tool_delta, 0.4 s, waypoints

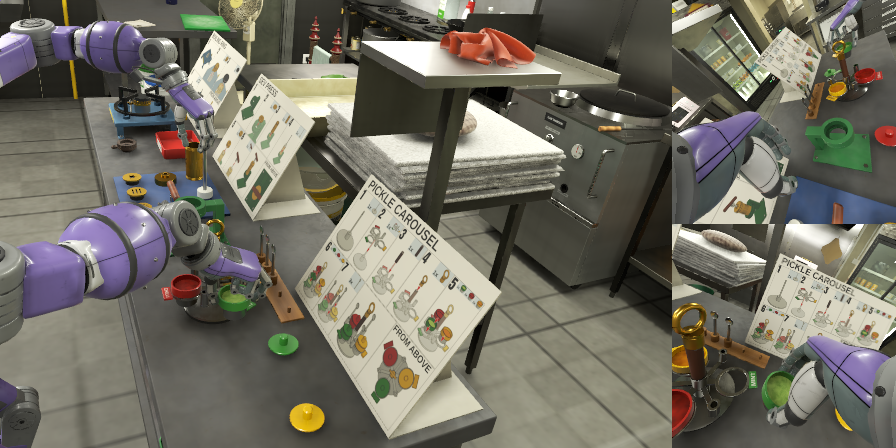R -114 625 818, -4 98 21, 94 -3 35, 52, tips 15 12 125, 24 79 125, 6 79 125, -10 42 57. L -285 546 1290, 1 100 0, -92 1 40, 33, tips 15 -23 124, 24 -70 125, 6 -70 125, -10 -40 66. Base. Camera 748, 5 49 87, 99 -11 0

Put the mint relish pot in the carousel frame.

R578515520508502459486t501513499i499494500m500494499r500499500 L500500500t500500500i500500500r500500500 B500500500
